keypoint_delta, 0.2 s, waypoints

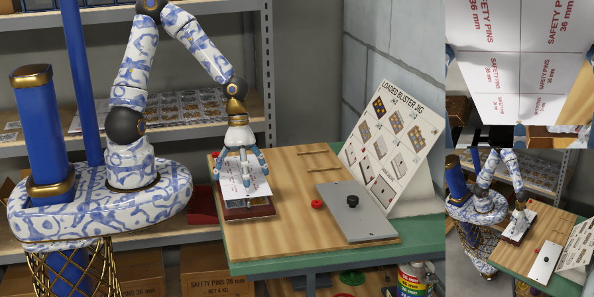R 13 676 1392, 2 97 -24, 92 -12 -38, 142, tips 0 -83 146, 72 43 145, -68 40 147. Base. Camera 766, -3 39 92, 100 6 0

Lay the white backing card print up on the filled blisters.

R501505501506500498491502504t500502501i497497501m500500500 B500500500
